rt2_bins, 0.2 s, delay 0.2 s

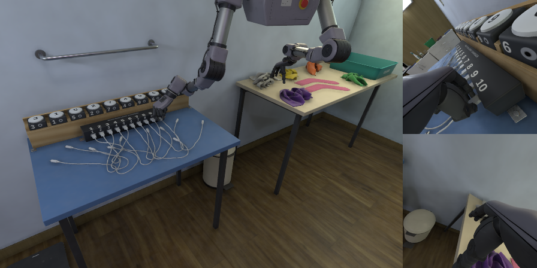R 190 -250 205, 0 0 -100, 100 0 0, 96, tips 15 -12 123, 26 105 124, 5 106 125, -16 106 122, -40 102 103. L 217 508 38, -1 3 -100, 21 -98 -3, 11, tips 14 -33 124, 21 -59 125, 5 -58 126, -12 -42 56, -28 -39 51. Base. Camera -964 769 695, 77 -34 -54, -38 -92 4

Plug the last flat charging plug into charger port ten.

0 128 128 128 128 128 128 0 128 128 128 128 128 128 128 128 128 128 128 128 128 128 128 131 128 128 128 128 128 255 128 129 129 128 128 128 128 128 128 128 128 128 128 128 128 128 128 128
